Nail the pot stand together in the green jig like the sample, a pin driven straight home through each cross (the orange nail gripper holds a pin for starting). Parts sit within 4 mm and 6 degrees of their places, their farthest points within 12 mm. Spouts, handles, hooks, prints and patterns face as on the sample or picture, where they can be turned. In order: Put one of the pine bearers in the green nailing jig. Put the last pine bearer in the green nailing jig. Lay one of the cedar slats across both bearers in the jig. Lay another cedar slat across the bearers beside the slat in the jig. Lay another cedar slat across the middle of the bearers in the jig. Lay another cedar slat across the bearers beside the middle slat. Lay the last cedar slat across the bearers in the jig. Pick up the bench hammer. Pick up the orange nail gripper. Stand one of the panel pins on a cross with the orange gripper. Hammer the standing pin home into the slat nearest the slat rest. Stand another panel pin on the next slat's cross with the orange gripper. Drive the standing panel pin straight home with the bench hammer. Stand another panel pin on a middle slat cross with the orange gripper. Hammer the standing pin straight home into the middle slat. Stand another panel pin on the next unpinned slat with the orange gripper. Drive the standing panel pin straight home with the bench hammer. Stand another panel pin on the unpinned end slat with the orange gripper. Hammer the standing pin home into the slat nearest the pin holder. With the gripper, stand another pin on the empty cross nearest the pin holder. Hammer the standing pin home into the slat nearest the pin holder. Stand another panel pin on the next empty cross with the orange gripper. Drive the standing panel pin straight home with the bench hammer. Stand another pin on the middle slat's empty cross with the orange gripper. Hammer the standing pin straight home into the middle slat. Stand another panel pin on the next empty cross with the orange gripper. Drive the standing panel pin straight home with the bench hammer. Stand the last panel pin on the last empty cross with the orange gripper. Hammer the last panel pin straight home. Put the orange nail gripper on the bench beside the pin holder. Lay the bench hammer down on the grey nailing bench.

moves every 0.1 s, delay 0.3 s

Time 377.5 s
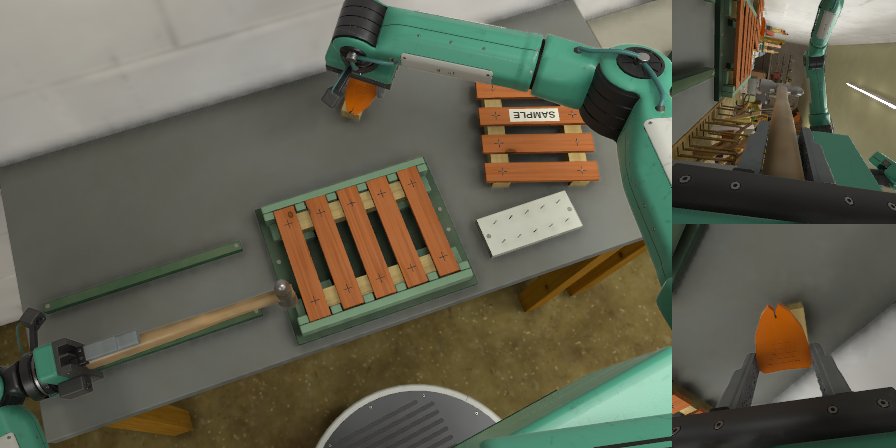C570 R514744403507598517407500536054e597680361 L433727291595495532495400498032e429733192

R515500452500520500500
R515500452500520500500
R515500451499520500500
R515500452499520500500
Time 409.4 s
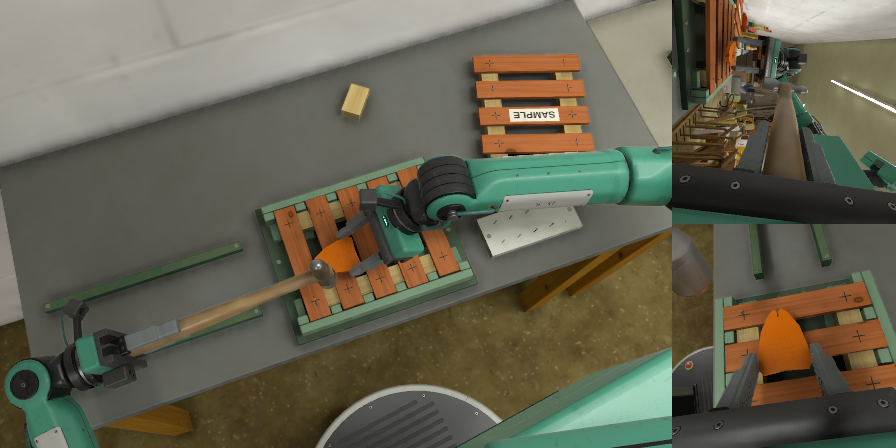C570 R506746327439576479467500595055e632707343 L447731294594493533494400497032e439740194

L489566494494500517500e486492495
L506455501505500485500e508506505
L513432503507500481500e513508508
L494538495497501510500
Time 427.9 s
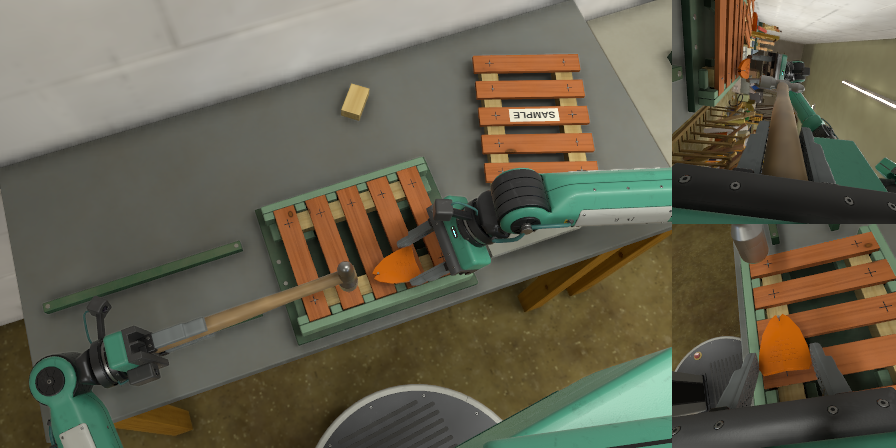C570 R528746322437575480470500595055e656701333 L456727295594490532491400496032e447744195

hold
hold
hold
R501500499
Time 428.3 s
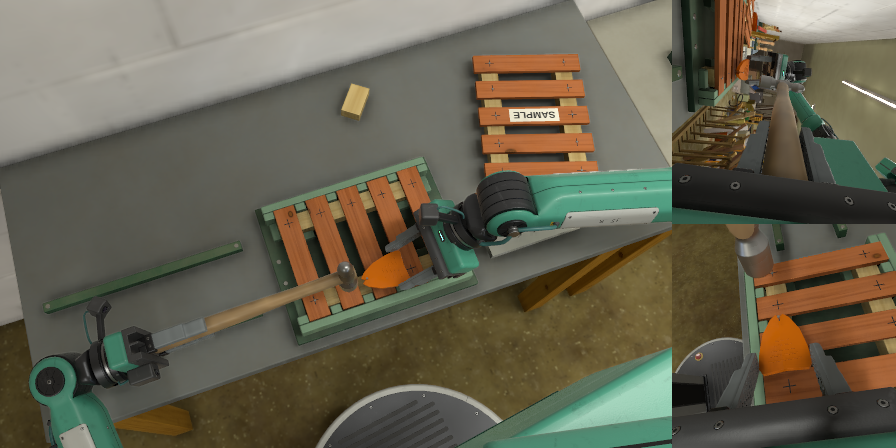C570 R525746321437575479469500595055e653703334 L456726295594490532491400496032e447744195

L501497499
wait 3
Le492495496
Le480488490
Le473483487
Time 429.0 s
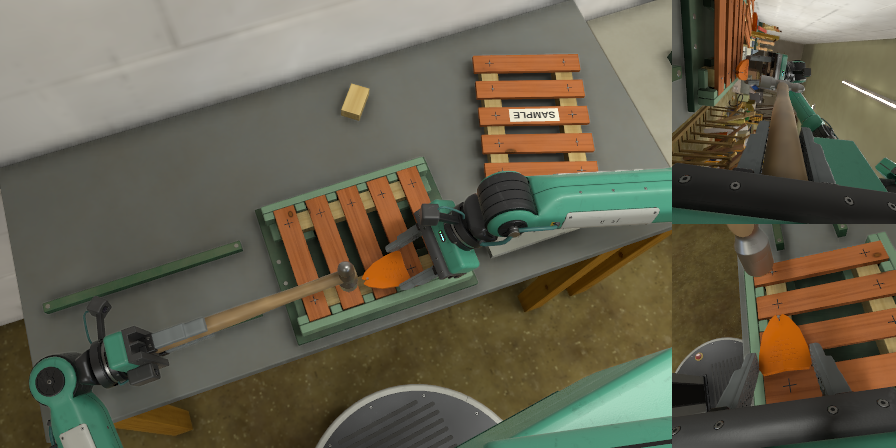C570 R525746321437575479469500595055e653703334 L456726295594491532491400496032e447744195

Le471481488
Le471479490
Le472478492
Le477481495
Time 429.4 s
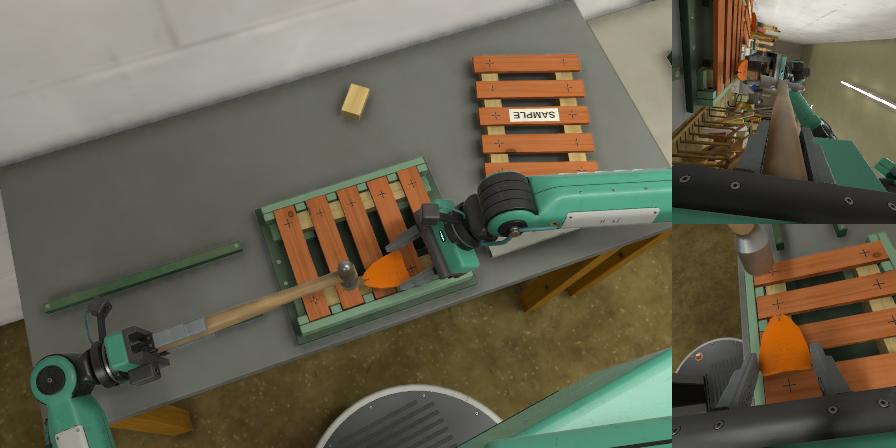C570 R525746321437575479469500595055e653703334 L457726295594490532491401495032e439739191

hold
L500498499
hold
hold
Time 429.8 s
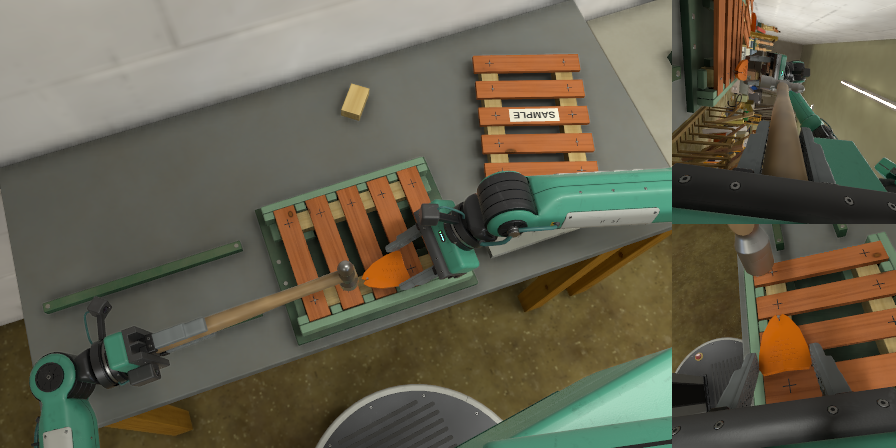C570 R525746321437575479469500595055e653703334 L456726295594490532491401495032e427730186

R492499496499500504500 L502499499
R484499494498500508500 L502500499500500498500
R482500493498500509500e492509499
R484501494498500508500 L501498499501500498500
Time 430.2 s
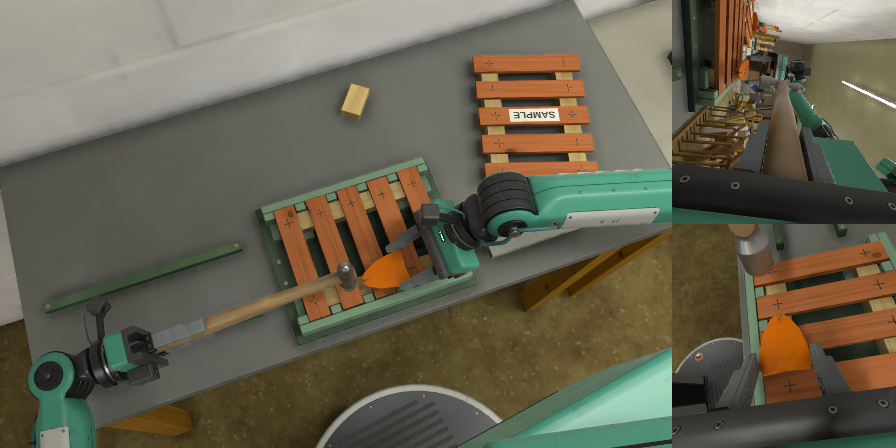C570 R525746321436574479469500595055e653703334 L456727295594490532491400496032e426729186

R491503496499500505500
R497504498
R500503499
hold
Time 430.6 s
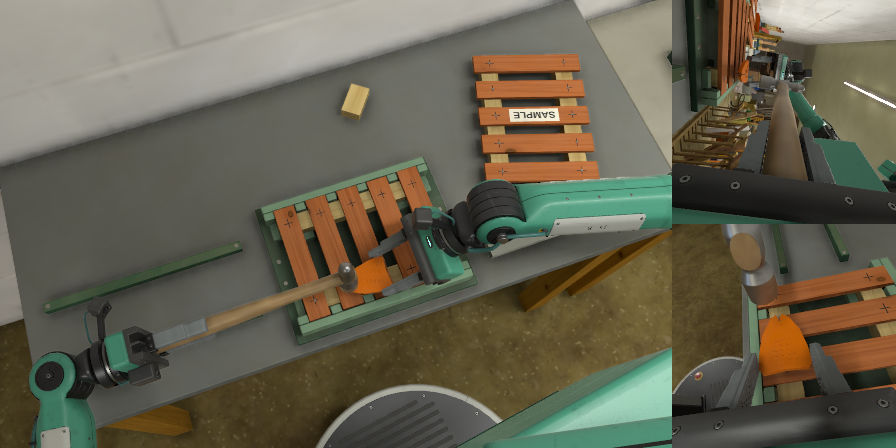C570 R517747318428566476468500595055e650707334 L457727295594492532492400496032e426729186

hold
hold
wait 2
L502497499
hold
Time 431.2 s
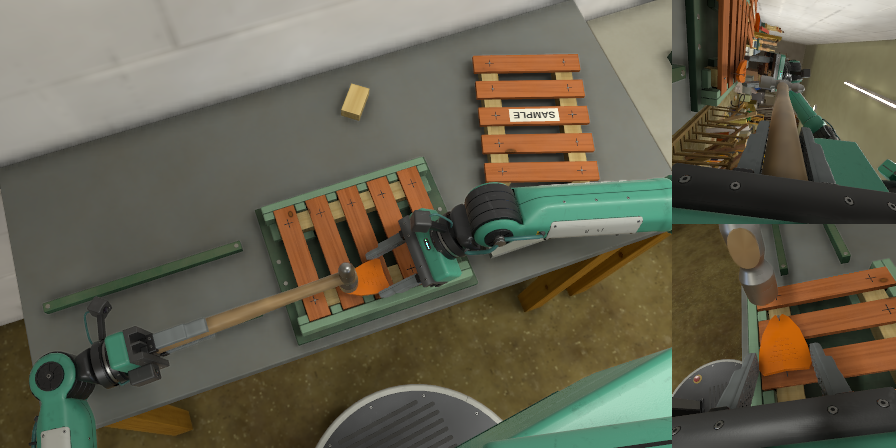C570 R517748318428565476469499595055e650708333 L457727295594492532492400496032e426729186

hold
hold
R501501499500500501500
R502502499499500502500
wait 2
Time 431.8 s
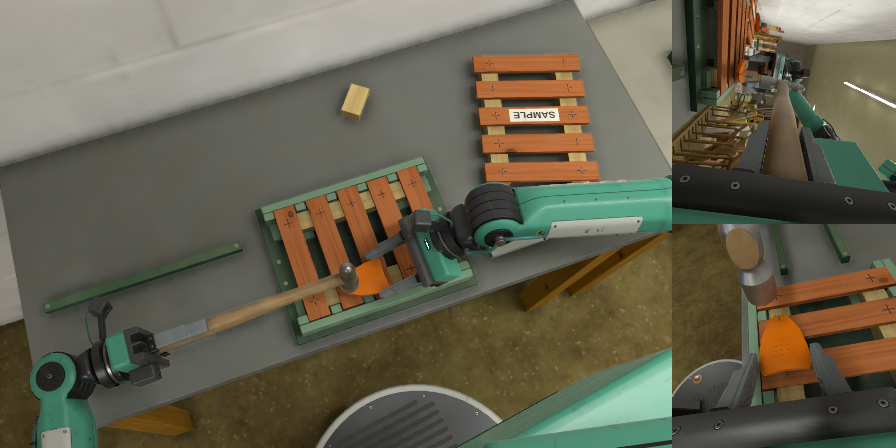C570 R517748318428565476468499595055e650708333 L457727295594492532492400496032e426729186

hold
L509478504503500491500
L517457508505500485500
L519447508507500482500
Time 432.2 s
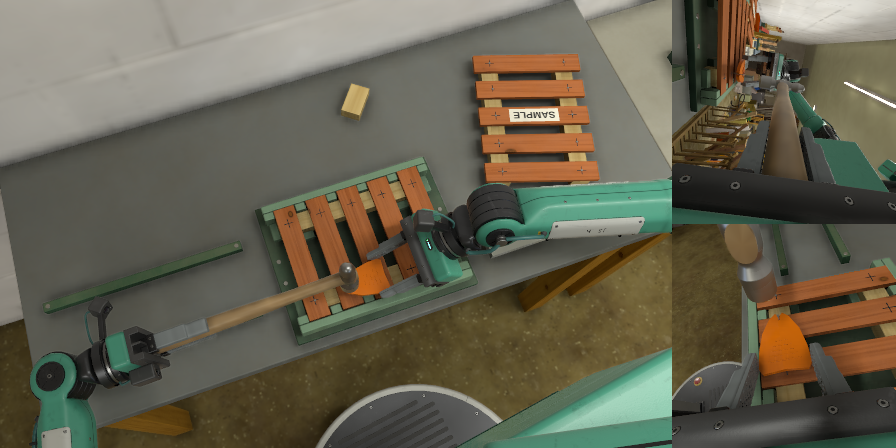C570 R517748318426563476469500595055e651708332 L457727295594492532492400496032e426729186

L513464504505500488500
L495547498496500512500
L480609492489500531500e480483493
L493528496497500507500e492493497
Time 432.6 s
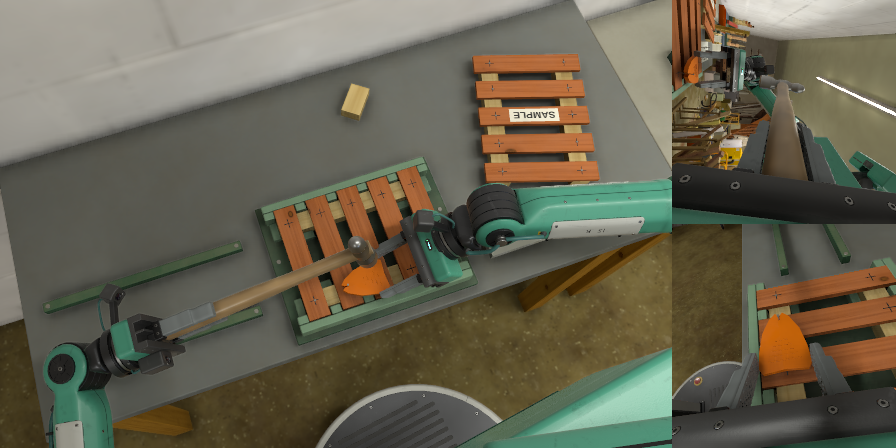C570 R517748318427563476469500595055e651708332 L463711298591473531475404490032e430733189

R499499499500500499500 L514415504510500474500e514512507
L507471501503500494500e503502502
R501500499 L486573492493501521500e490491497
R499500499501500499500 L487545494495500512500e491493496
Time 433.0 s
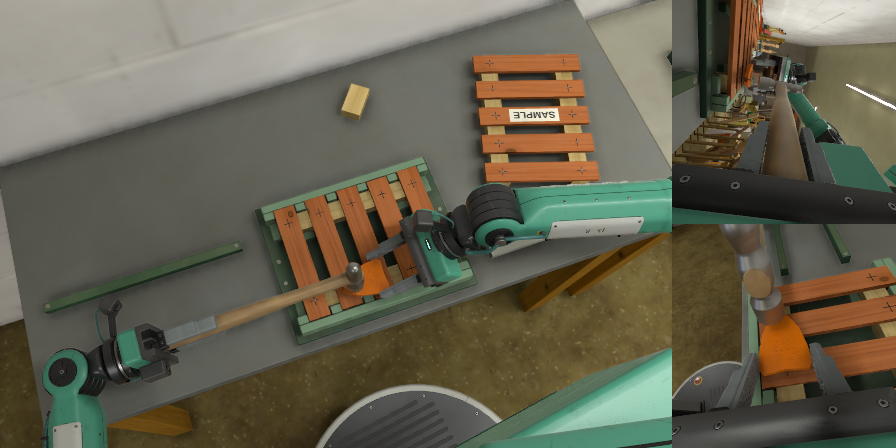C570 R517748318427564476468500595055e651708332 L460726297594488532489401495032e427730188

L502448500506500483500e507507502
L504452499504500487500e505504501
R501500499500500500500 L494500495501501499500
L491520495499500504500
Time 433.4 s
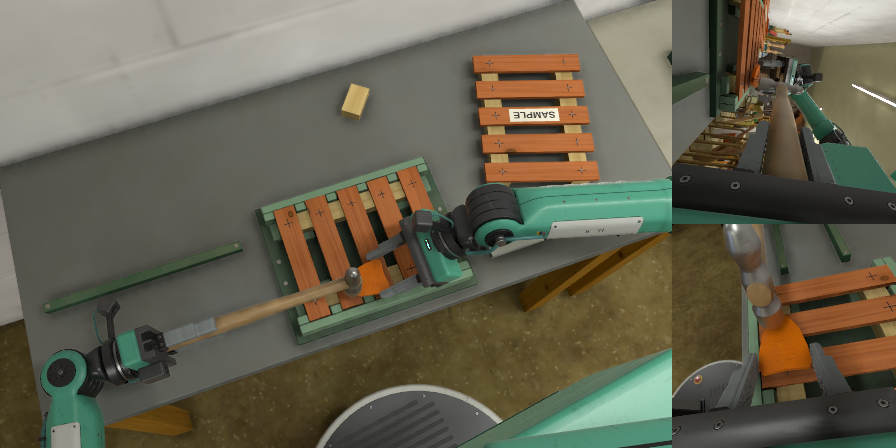C570 R517749318428565476468500595055e650708332 L459731297594493533494400497032e426730188

L496507498500500500500
hold
hold
L508480503503500490500
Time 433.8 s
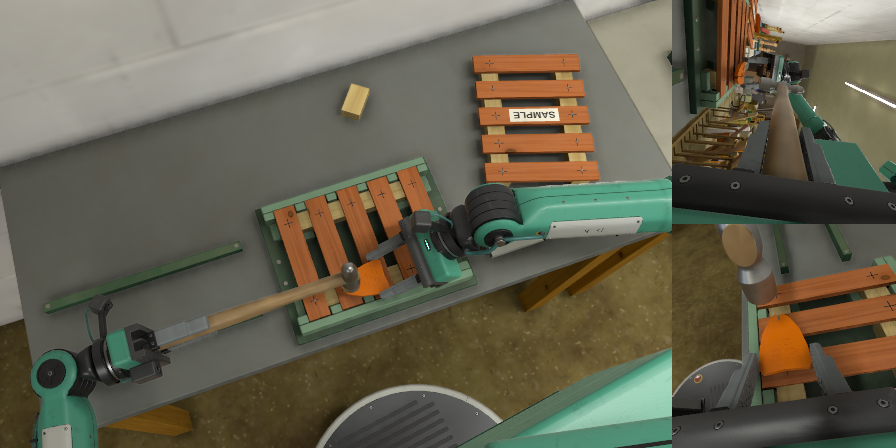C570 R517749318428565476468500595055e650708333 L457727296594492532493400496032e426729187

L514462507505500484500
L516452507507500482500
L512466504505500488500
L495545497496500513500
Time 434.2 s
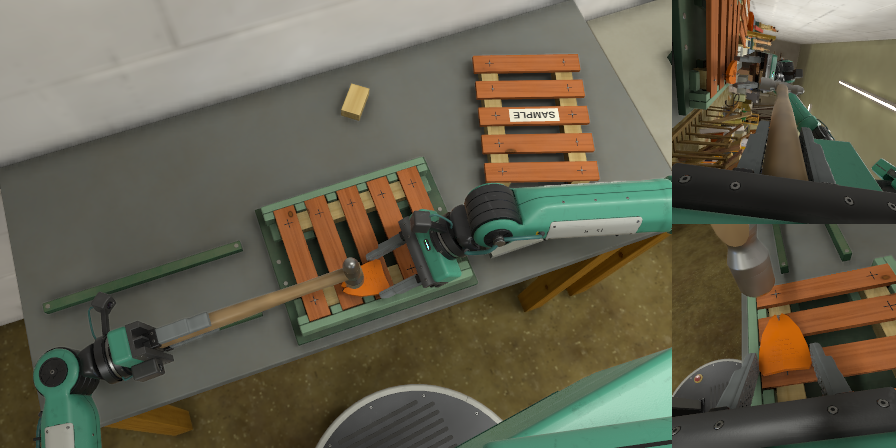C570 R517749318428565476468500595055e650708333 L459722297594485532486401495032e426730187

L480608492489500531500
L493529496497500507500e493494497
L514417504510500474500e512510505
L507476501502500495500e500501501
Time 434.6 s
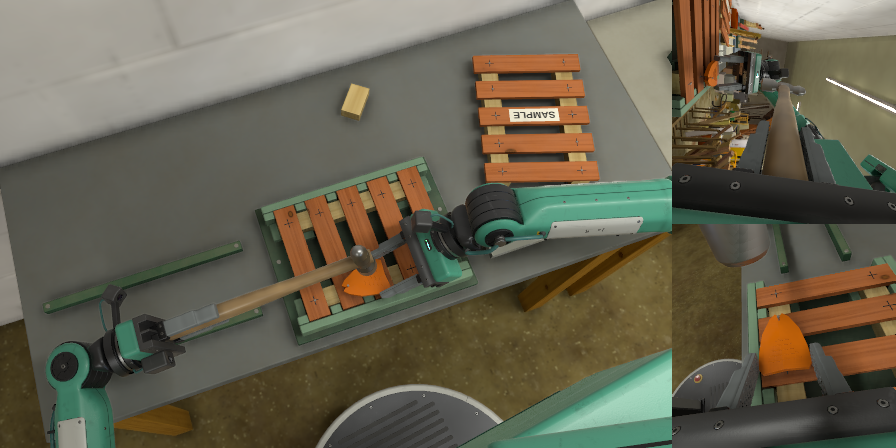C570 R517749318428565476468500595055e650708333 L460728298594489532490401495032e430733190

R501501499 L486575492492501521500e490492498
L494522497497500506500e496497498
L513416504510500473500e516514506
R501500499 L506475500503500494500e503503501
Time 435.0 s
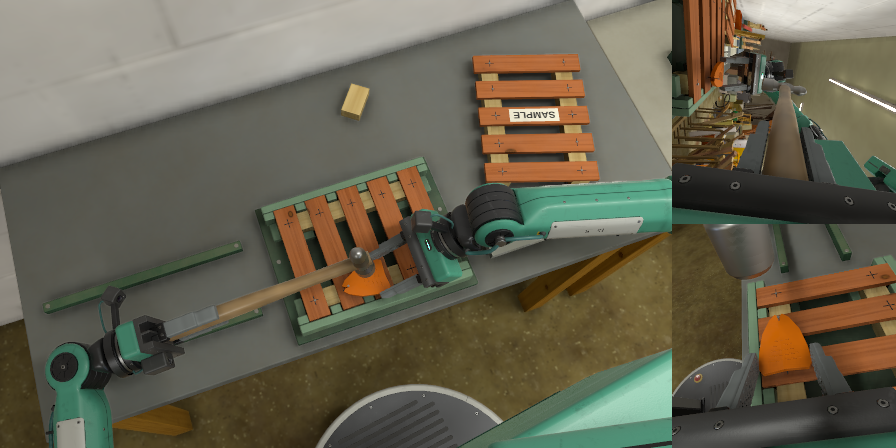C570 R518749318428565476468500595055e650708333 L461729298594490532491401496032e429732189

L486576492493501520500e492493498
L495522497497500505500e497497499
R499500500 L514416504510500474500e516514506
L506472500503500494500e503503501
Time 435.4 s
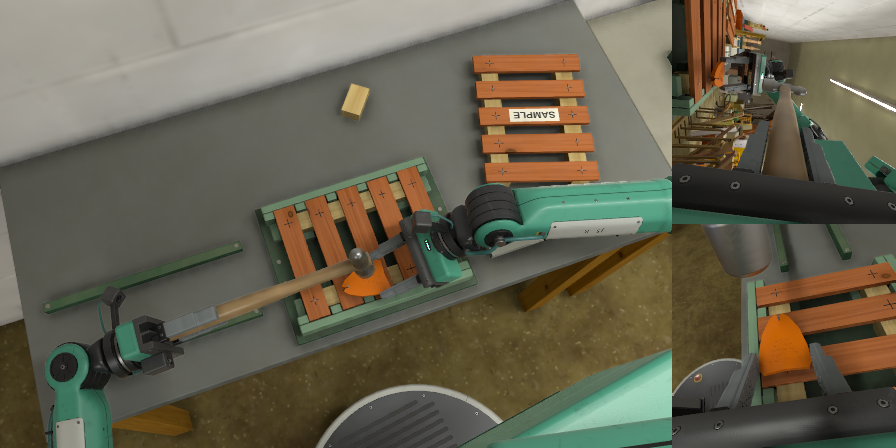C570 R518749318428565476468500595055e650708333 L460729298594490532491401496032e429732189

R501501499 L486573492493501520500e492493498
R499501499 L488542494495500511500e493494497
L503448500506500483500e508507502
R499501499 L505453500504500488500e504503500
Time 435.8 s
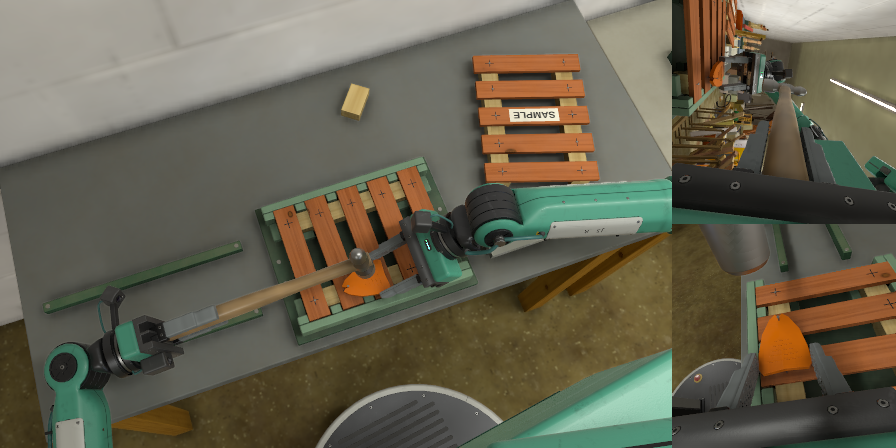C570 R518749318428565476468500595055e650708333 L460728298594490532491401496032e429732189

L494501495501501498500e500500501
L491519496499500504500e498498500
L495507498e502502501
Le505504502
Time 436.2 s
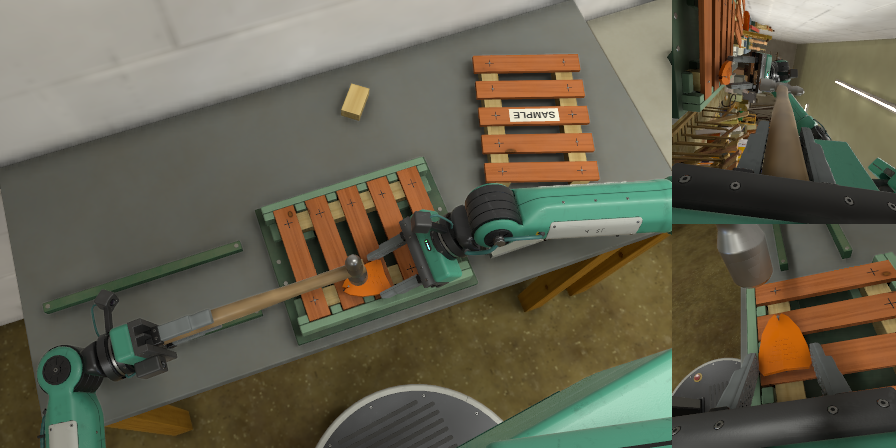C570 R517750318428565476468500595055e650708333 L459725297594488532489401495032e427731188

hold
L502494500501500495500
L509477503503500490500
L517457507506500485500
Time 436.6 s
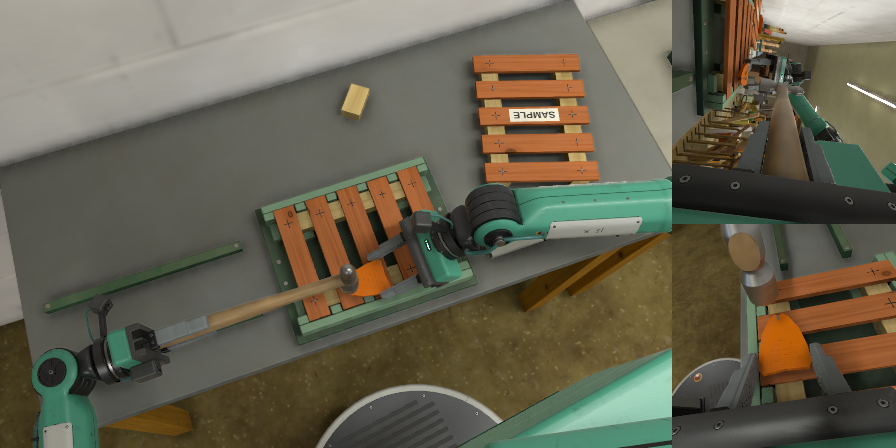C570 R517750318428565476468500595055e650708332 L457729296594493532494400497032e426729188

L520448507506500482500
L514465504504500487500
L494546497496500512500
L478609492489501532500
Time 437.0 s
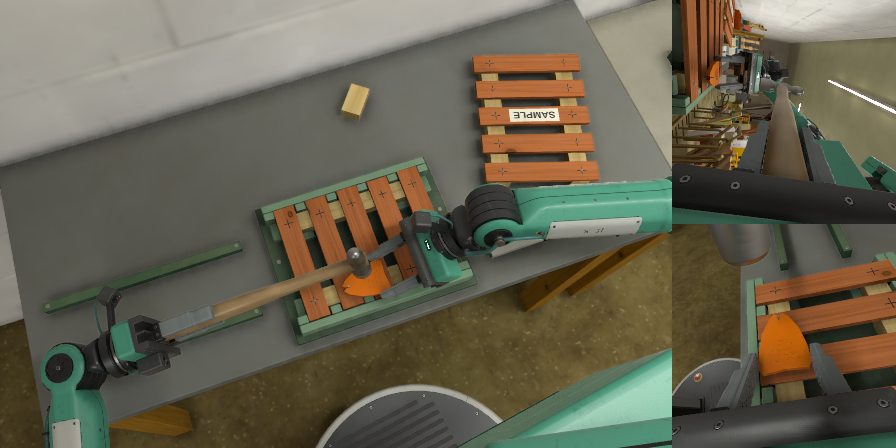C570 R517750318428565476468500595055e650708332 L461718299592479532481402492032e429732189

L492528496497501507500e492494498
L514417504510500474500e512511506
R499500499 L507476500503500495500e501502500
R499501498 L486576492493501521500e490492497
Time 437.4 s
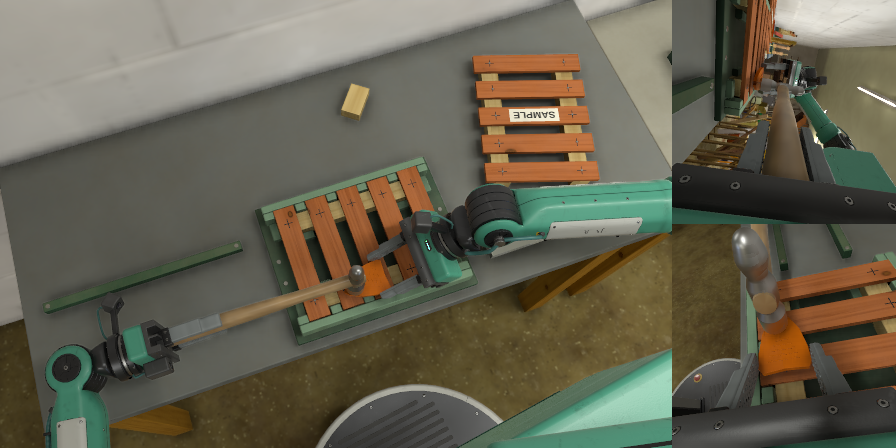C570 R517750318428565476468500595055e650708332 L458737298595498532499400499032e428731189

L493524497497500505500e497497498
R498500499 L513416504509500473500e516513507
L507470500503500493500e504503501
R499501499 L485574491493501520500e491492497
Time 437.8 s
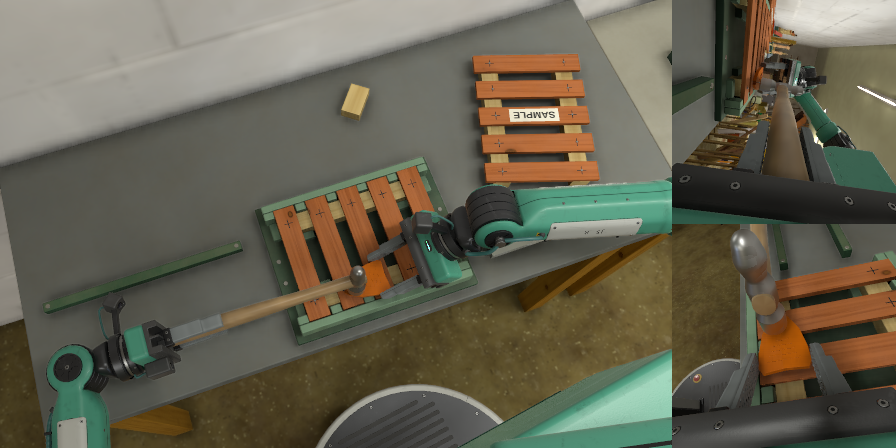C570 R518750318428565476468500595055e650709332 L459737298595499532499400498032e427731189

L487543494495500511500e493494497
L503448500506500483500e508507502
R498500498 L505451500505500487500e505504500
R498500498 L494501495501501499500
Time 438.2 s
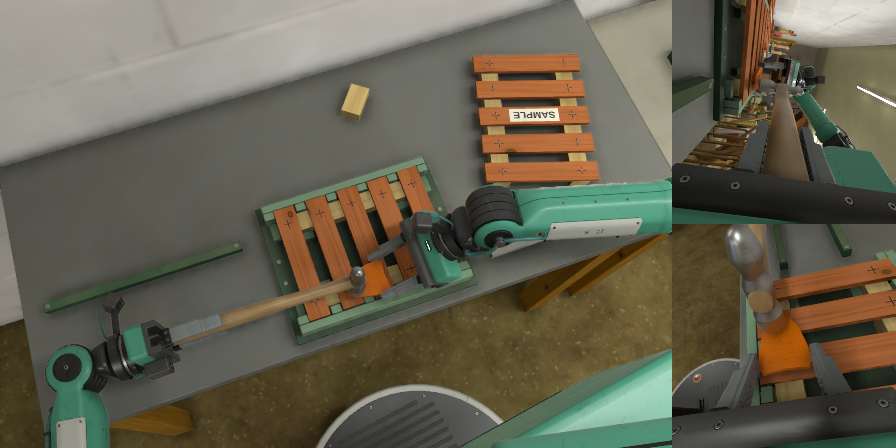C570 R518751318428565476468500595055e650709332 L458738298595500532500400499033e427730189

L490520495499500504500
L494507497
R498500498501500500500 L500498499501500496500
hold
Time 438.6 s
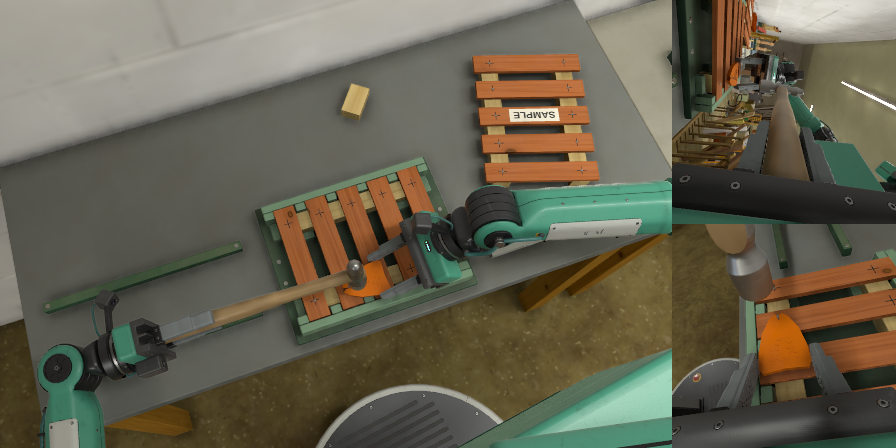C570 R518751318428565476468500595055e650709332 L458728298594492532493400497032e427730189

hold
R499498495500508500500
R500497492500515500500
R500496490500518501500 L500498498
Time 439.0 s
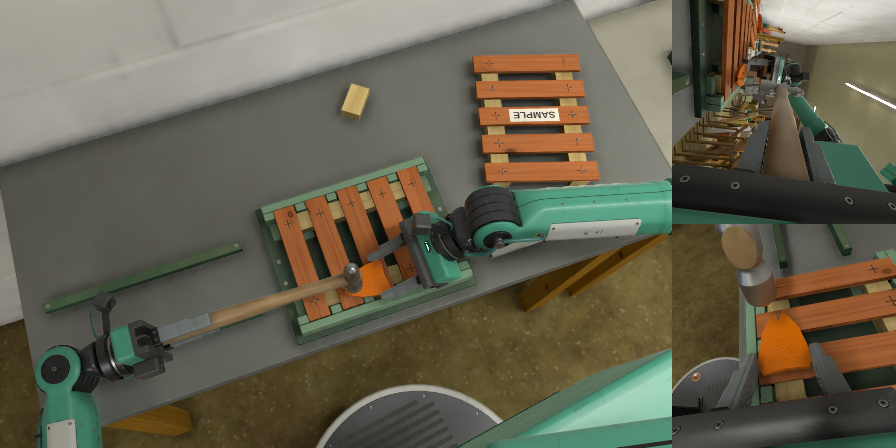C570 R518751318428565477468499595055e650709332 L458729297594492532493400497032e426730189

R500497490500518501500
R500498490500519501500
R501498490500518501500
R502498491500515501500
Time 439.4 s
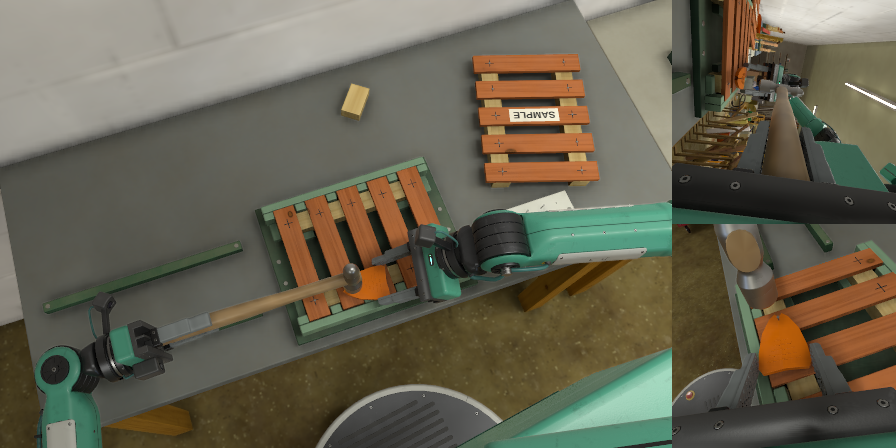C570 R518750316425566492489499599055e652714326 L457729297594492532493400497032e426730189

R504498494500511501500
R507499495
R508499497
R506499498
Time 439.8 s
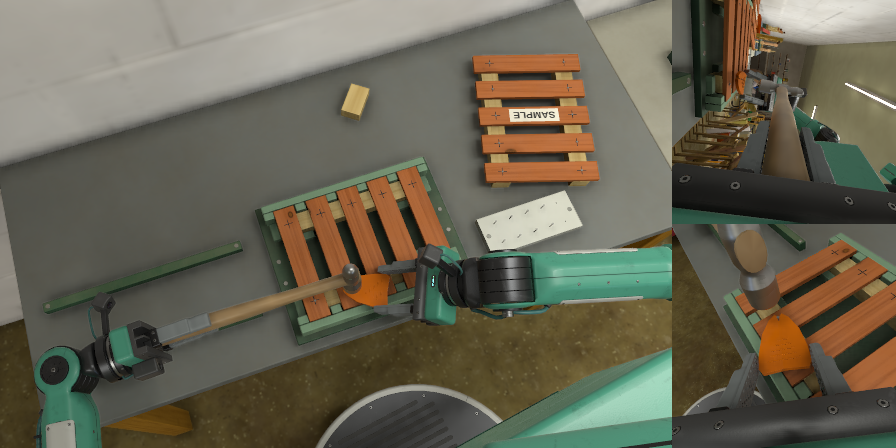C570 R518750313425565511514499599055e652725313 L457729297594492532493400497032e426730189

hold
hold
hold
R505498499
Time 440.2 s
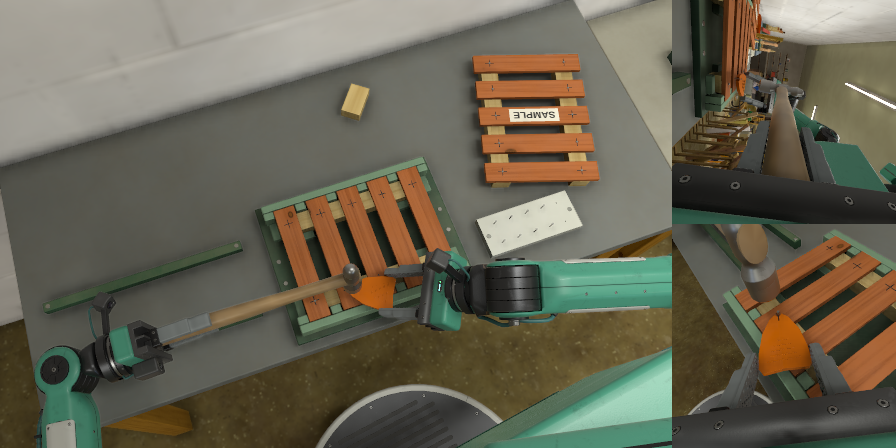C570 R521750312425565513516499599055e654725310 L457729297594492532493400497032e426730189

R508497498 L501497499
R507494498
R504492499e503494506
R502495502500496501500e503488514
R501500506500490501500e505481521
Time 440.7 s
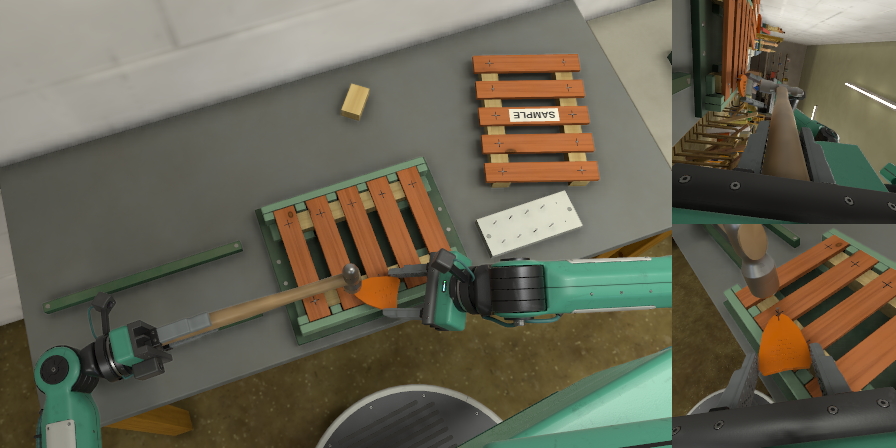C570 R522749312425565513516499599055e656724309 L457729297594492532493400497032e426730189

R501502509499486502500
R501501510499484502500
R502502510499483502500
R502502510499483502500
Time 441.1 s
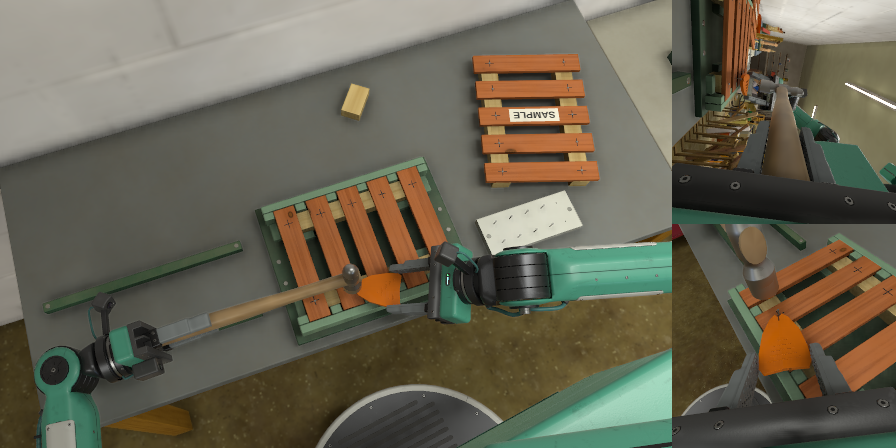C570 R523748313424565506507499600055e657720314 L457729297594492532493400497032e426730189

R502502510500484503500
R503501510500485503500
R502503506499490502500
R501505503500494501510
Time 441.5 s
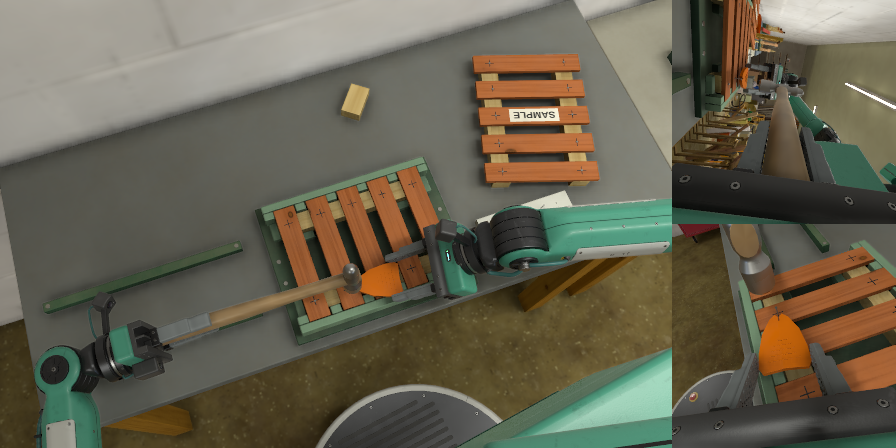C570 R523749318423562486482500598055e659707326 L457729297594492532493400497032e426730189

hold
hold
hold
hold
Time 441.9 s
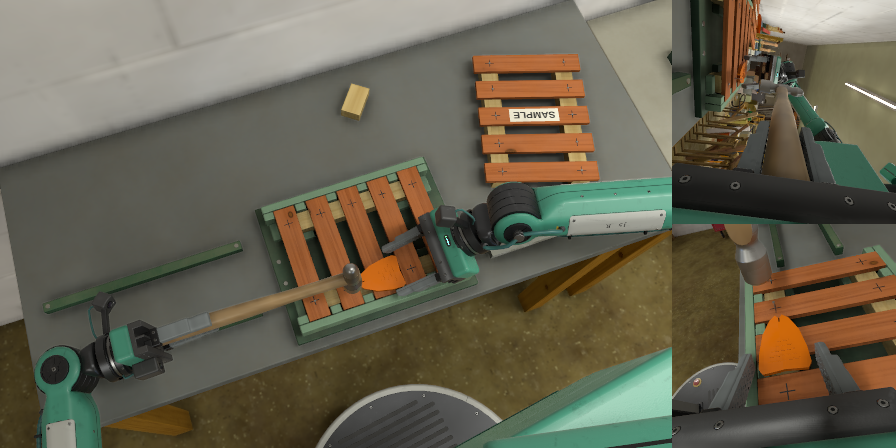C570 R524751321424560476470500595065e658701332 L457729297594492532493400497032e426730189

hold
R501500499500500499500
R501500499501499496500
R501500499502499492500
R500500498503499491500e489499510
R500500498503499492500
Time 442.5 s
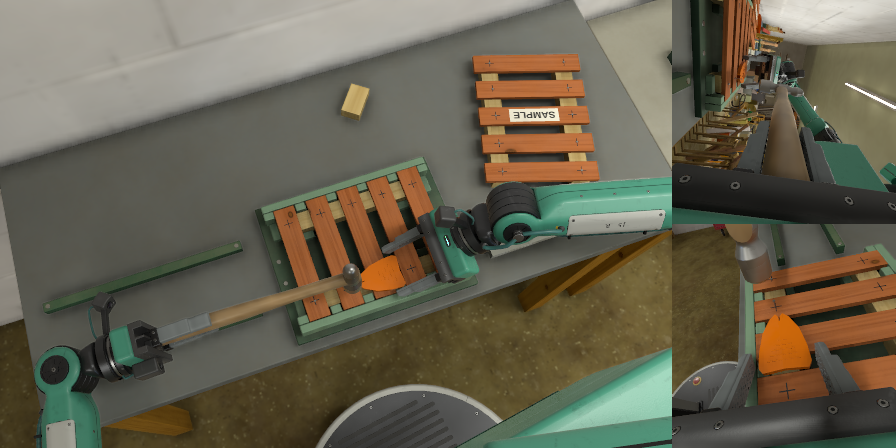C570 R524751321425561476469500595065e657701332 L457729297594492532493400497032e426730189

R500499499502499495500
hold
hold
R501500499
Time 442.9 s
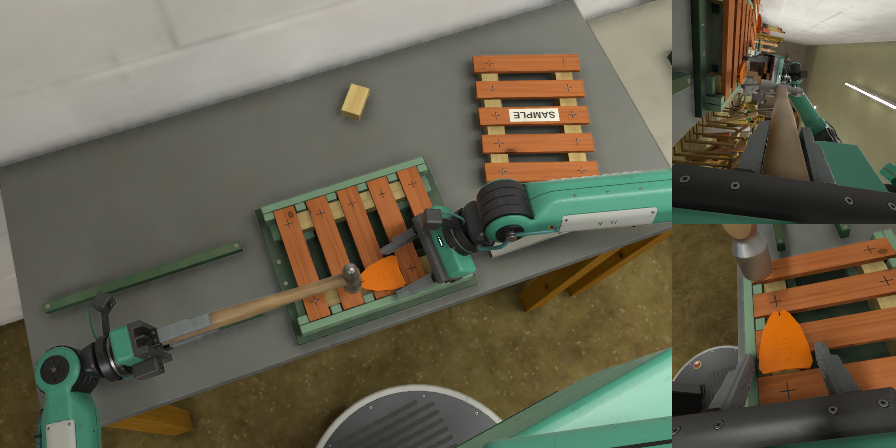C570 R524752321433570477468500595065e654701335 L457729297594492532493400497032e426730189

R501500499500500500460
R501499499500500500460
R501499499500500500460
R501499499500500500490
R500499499500500500490
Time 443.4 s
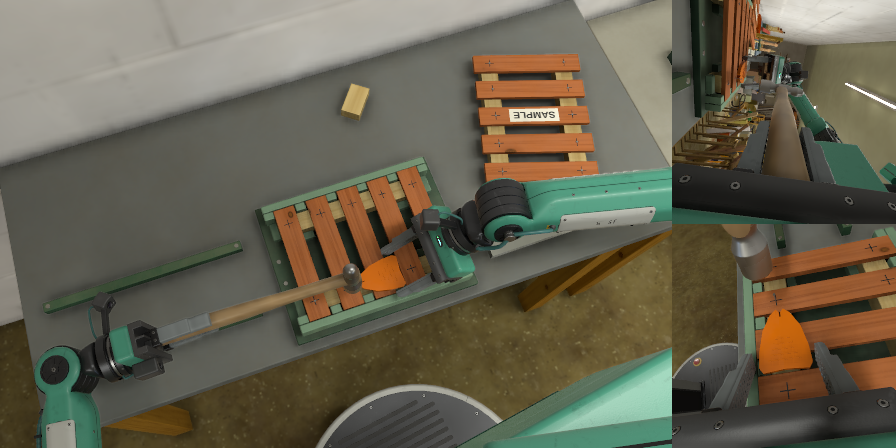C570 R524752321433571477467500595055e653701335 L457729297594492532493400497032e426730189

R500499499500500500490
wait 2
R500495501
R500488502
R497486510
R491489521501500499500
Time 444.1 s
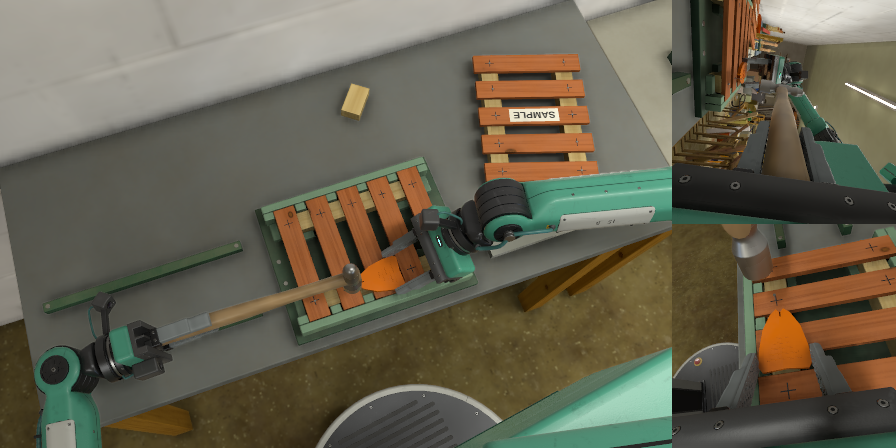C570 R524752320434571477467500595055e653701336 L457729297594492532493400497032e426730189

R489493526501500498500 L499500500
R491496522501500498500 L497504501
R494497513 L497504500
R498498505 L499501499
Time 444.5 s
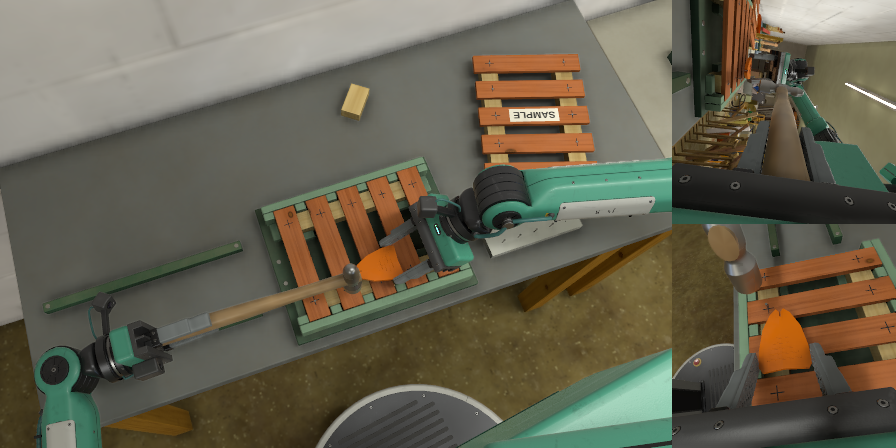C570 R522747325434572477467500595055e651700338 L457729297594492532493400497032e426730189

hold
hold
hold
L510477502503500491500
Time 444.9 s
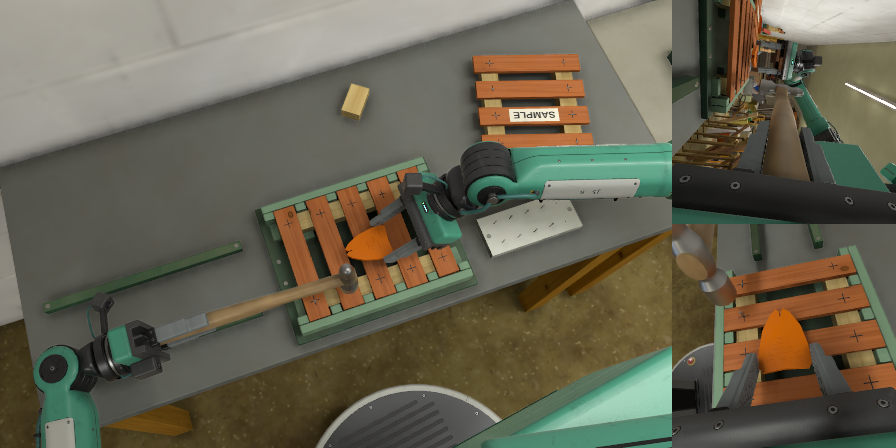C570 R519746332435573478467500595055e648699340 L456731298594492532493400497032e427730189

L518456504505500484500
L520446504506500482500
L513464502504500488500
L495545498496500512500
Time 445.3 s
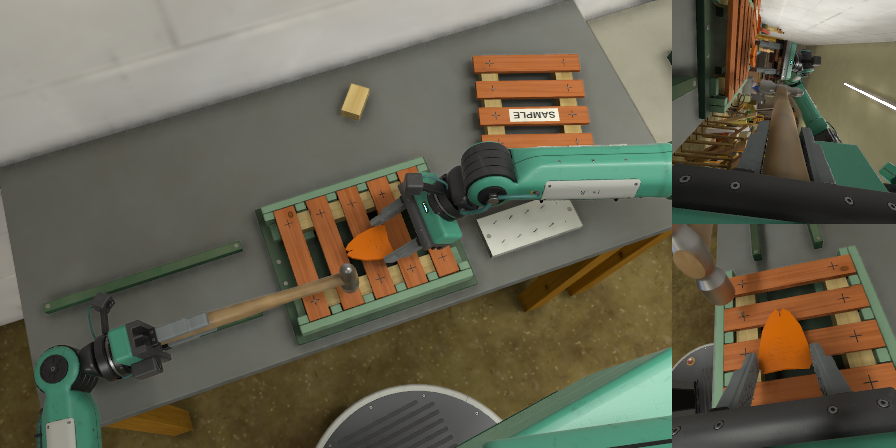C570 R519746332435573478467500595055e648699340 L457728298594489532490401496032e427731189

L479609493489500531500
L493529496497500508500e492494499
L514416503510500474500e511509506
R502499499500500500500 L507475500503500495500e500500501
